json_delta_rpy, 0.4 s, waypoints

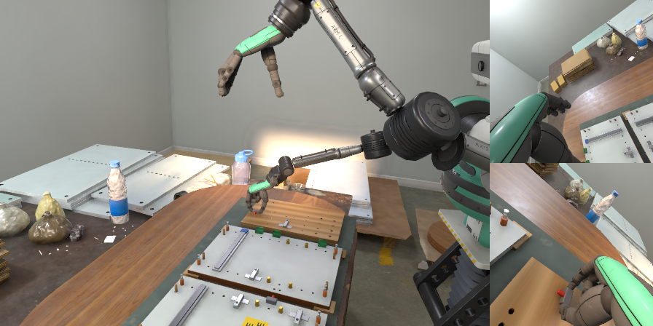R 640 -371 226, 1 -1 -100, 98 -19 1, 12, tips 15 28 124, 15 66 125, 6 44 68, -10 41 60, -21 40 54. L 598 142 768, 0 0 -100, -100 0 0, 96, tips 15 12 123, 21 -106 124, 4 -106 125, -13 -107 122, -28 -104 102. Base. Camera 484 937 884, 15 -93 -33, -99 -16 2

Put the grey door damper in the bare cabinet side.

{"right": {"position": {"x": -0.2, "y": 1.4, "z": 27.8}, "grip": 0.00, "thumb": {"thumb_x": 0.9, "thumb_y": 9.9, "thumb_z": -2.5}, "index": {"index_x": 1.6, "index_y": -10.2, "index_z": -2.9}, "middle": {"middle_x": 0.0, "middle_y": 0.0, "middle_z": -4.5}, "ring": {"ring_x": 0.0, "ring_y": 1.1, "ring_z": -2.8}, "little": {"little_x": -0.4, "little_y": 0.9, "little_z": -3.0}}, "left": {"position": {"x": -0.2, "y": 0.1, "z": 0.1}}, "base": {"forward": 0.0, "left": -0.1, "turn_left": 0.0}}
